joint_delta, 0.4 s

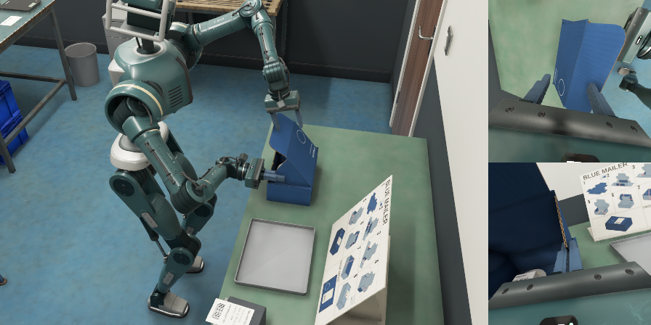R joints 51 32 -102 106 -44 -86 111, 505 -104 910, 100 -2 0, -2 -100 -3, 2. L joints 117 11 -114 89 102 -69 -15, 506 3 1055, 28 0 -96, -96 -1 -28, 71. Torso joints 423. Base. Camera 666 -1405 2080, -17 74 -65, 98 22 -1

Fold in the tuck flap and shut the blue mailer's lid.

R502502505506514500496498 L486472406592299611697472 T498 B500500500
